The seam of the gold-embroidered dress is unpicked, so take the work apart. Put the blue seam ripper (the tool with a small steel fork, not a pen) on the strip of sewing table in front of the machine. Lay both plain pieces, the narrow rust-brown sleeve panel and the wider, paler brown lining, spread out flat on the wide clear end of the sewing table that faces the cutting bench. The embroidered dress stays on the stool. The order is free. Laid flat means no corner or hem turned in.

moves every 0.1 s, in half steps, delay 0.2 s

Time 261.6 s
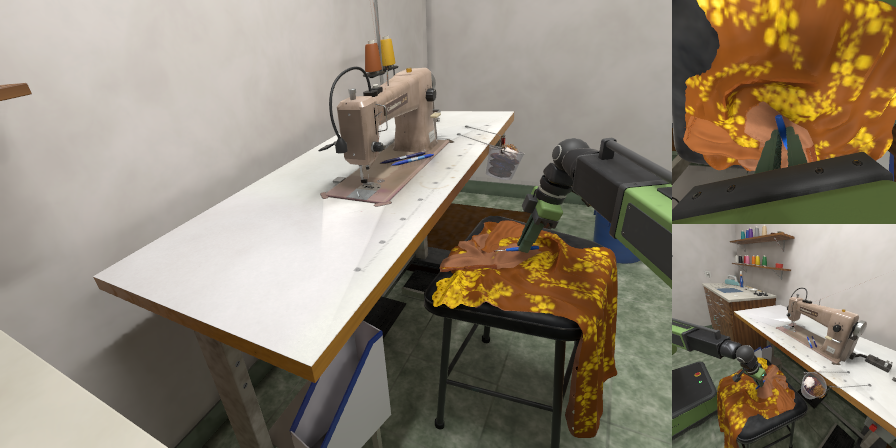C528 R607655476473595513471506404011e623591442

R549502531496542499500
R549502529496542499500
R549502529496542501500
R549502529496542501500
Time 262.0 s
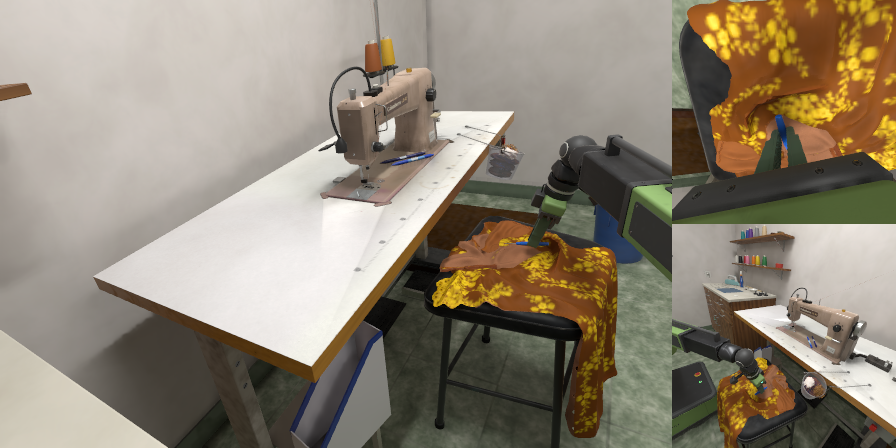C528 R615655481478596517449503414011e628591446

R551500530498542500500
R549500531498544500500
R549500529498544500500
R549500529498542500500
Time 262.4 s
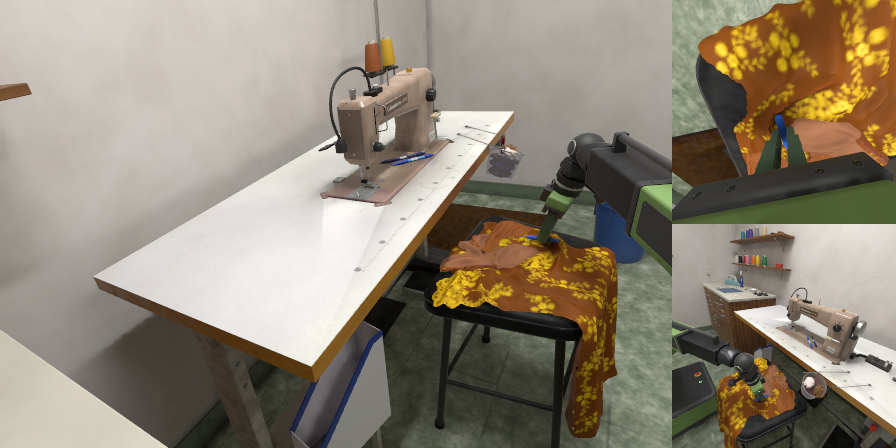C528 R624655486482596520429501430011e633591449

R549500529500540500500
R540500525500534500500
R530500518500526500500
R517500511500516500500
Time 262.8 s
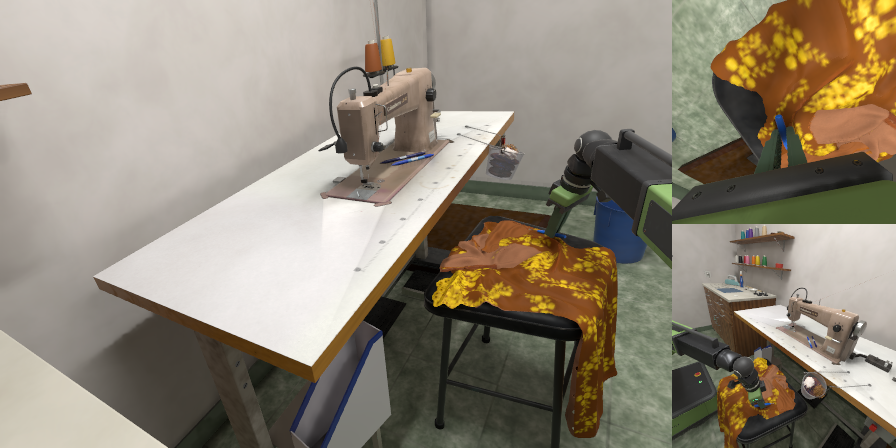C528 R632655491487596523414500448011e637591451

hold
hold
hold
R495498497500508502500
